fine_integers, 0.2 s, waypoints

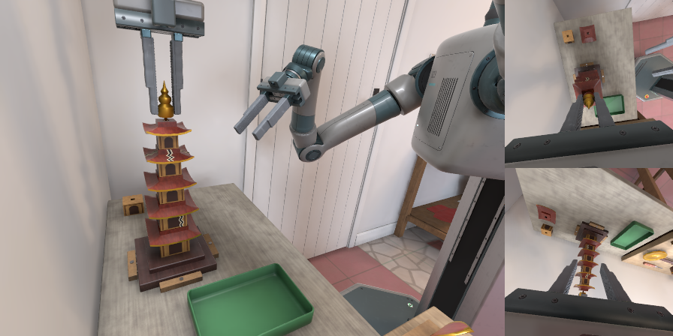R 555 149 267, 42 64 -64, -84 54 0, 56. L 665 318 329, 0 1 -100, -77 -64 -1, 26. Base. Camera 404 718 396, 22 -91 -35, -96 -26 6
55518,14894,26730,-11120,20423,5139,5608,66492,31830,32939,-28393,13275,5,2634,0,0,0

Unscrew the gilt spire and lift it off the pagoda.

55642,14989,26811,-11121,20423,5137,5608,66413,31881,35000,-28390,13313,-23,43,5,-10,0
